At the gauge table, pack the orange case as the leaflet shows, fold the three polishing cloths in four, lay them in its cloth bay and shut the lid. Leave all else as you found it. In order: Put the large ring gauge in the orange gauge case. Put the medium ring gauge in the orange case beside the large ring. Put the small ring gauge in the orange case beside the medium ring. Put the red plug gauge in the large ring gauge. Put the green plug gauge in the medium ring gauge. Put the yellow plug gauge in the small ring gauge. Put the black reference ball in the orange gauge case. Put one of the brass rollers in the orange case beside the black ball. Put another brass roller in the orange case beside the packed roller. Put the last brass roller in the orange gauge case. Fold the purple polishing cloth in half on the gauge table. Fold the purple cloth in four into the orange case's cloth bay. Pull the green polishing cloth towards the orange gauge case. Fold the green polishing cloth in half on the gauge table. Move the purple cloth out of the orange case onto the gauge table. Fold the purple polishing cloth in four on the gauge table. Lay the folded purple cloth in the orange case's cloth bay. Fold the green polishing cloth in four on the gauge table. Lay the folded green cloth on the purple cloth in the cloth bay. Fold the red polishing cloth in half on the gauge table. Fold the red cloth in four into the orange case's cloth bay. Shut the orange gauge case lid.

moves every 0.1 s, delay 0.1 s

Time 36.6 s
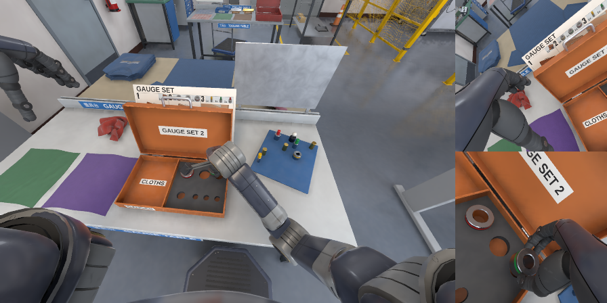C552 R484628331500600499470501595036t515520624i524572625m506572625r490543556l478541551e542625271 L406547325501600500492500400096t515512623i521394624m504394625r487393622l472396602e373550253 E505552

R483513505
R493514502
R499513500
R501507500
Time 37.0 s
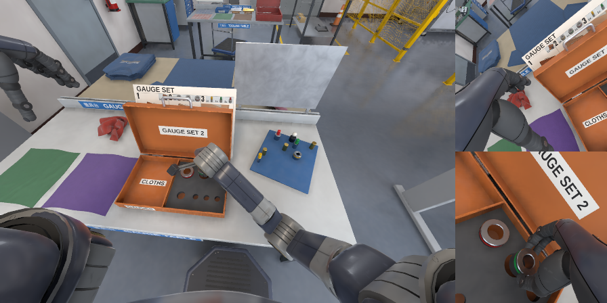C552 R475634334500600500467500595036t515520624i524572625m506572625r490543556l478541551e540624272 L406547325501600500492500400096t515512623i521394624m504394625r487393622l472396602e373550253 E505552

R501502500
hold
hold
hold
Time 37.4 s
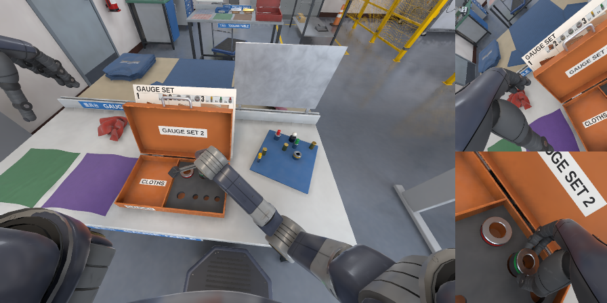C552 R474636334499600500467500595036t515520624i524572625m506572625r490543556l478541551e540624272 L406547325501600500492500400096t515512623i521394624m504394625r487393622l472396602e373550253 E505552

R501500499
R500501499
R500502500
R501501499
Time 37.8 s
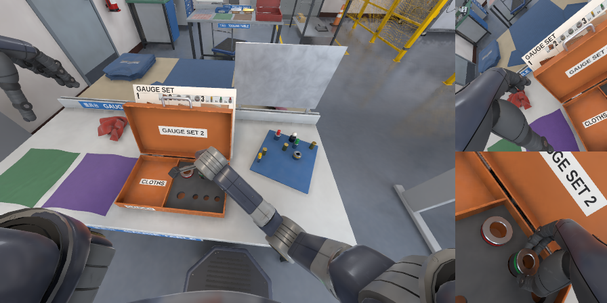C552 R474637335499600500467500595036t515520624i524572625m506572625r490543556l478541551e540624271 L406547325501600500492500400096t515512623i521394624m504394625r487393622l472396602e373550253 E505552

R501501499
R501501499
R501502499
R501502499
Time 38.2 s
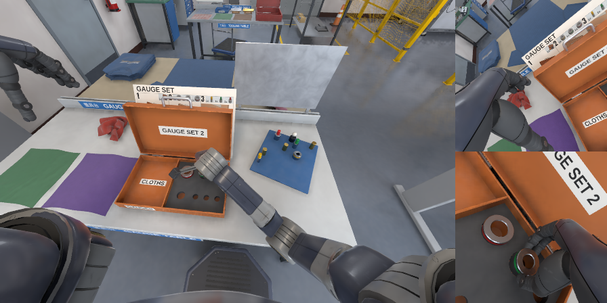C552 R474639335499600500467500595036t515520624i524572625m506572625r490543556l478541551e540625271 L406547325501600500492500400096t515512623i521394624m504394625r487393622l472396602e373550253 E505552

R501502499
R501501499
R501501499
R501502499
